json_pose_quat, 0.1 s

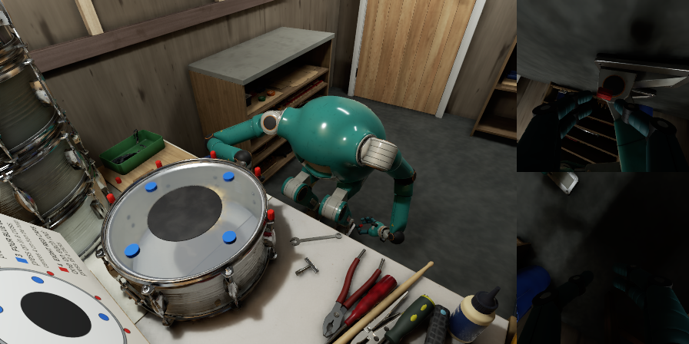R 407 -207 437, -2 -1 -100, 72 69 -2, 26, tips 0 -22 146, 12 21 146, -12 21 147. L -34 184 114, -30 -82 -49, 95 -21 -22, 30, tips 0 25 145, 12 -23 147, -12 -23 147. Base. Camera 1049 503 1378, -55 -54 -64, -65 75 -7
{"right": {"position": [0.407, -0.207, 0.437], "rotation": [0.008, -0.391, -0.920, 0.006], "gripper": 0.026, "thumb": [0.000, -0.022, 0.146], "index": [0.012, 0.021, 0.146], "middle": [-0.012, 0.021, 0.147]}, "left": {"position": [-0.034, 0.184, 0.114], "rotation": [0.234, 0.639, 0.582, -0.446], "gripper": 0.030, "thumb": [0.000, 0.025, 0.145], "index": [0.012, -0.023, 0.147], "middle": [-0.012, -0.023, 0.147]}, "base": [0.000, 0.000, 0.000]}

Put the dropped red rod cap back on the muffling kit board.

{"right": {"position": [0.407, -0.207, 0.436], "middle": [-0.012, 0.022, 0.147]}, "left": {"position": [-0.035, 0.182, 0.115], "rotation": [0.233, 0.638, 0.581, -0.448], "gripper": 0.031, "thumb": [0.000, 0.024, 0.146]}}
